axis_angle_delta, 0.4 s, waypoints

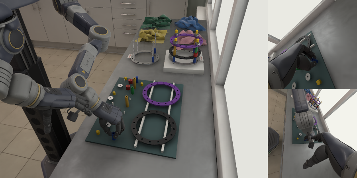R 366 -375 217, 0 0 -100, 57 82 0, 96, tips 15 -12 123, 21 106 124, 4 106 125, -13 107 122, -28 104 102. L 452 -265 41, 0 0 -100, -100 -8 0, 5, tips 15 -35 124, 24 -55 126, 6 -56 125, -10 -40 64, -21 -39 58. Base. Camera 675 -721 641, -22 76 -62, 97 24 -4

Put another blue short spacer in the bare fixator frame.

left position: 0.0 0.1 2.3; rotation: 0.12 0.13 0.98 0.5; gripper: 0.0; thumb: 0.2 -1.2 -0.3; index: -0.1 0.6 -0.2; middle: -0.1 0.4 -0.2; ring: 0.0 0.0 -0.4; little: 0.0 0.0 -0.4
base: 0.0 0.0 0.0
